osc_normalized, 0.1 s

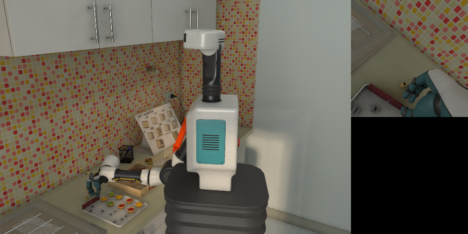R 586 -254 46, 5 -2 -100, 92 -39 6, 12, tips 15 33 124, 23 61 125, 6 60 125, -10 40 66, -21 39 59. Base. Camera -67 1010 860, 17 -94 -29, -98 -17 -2

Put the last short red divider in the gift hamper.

[0.002, 0.007, -0.036, 0.000, 0.000, 0.000, 0.75, 0.000, 0.000, 0.000, 0.000, 0.000, 0.000, 0.000, 0.000, 0.000, 0.000, 0.000, 0.000, 0.000, 0.000, 0.000, 0.000, 0.000, 0.000]
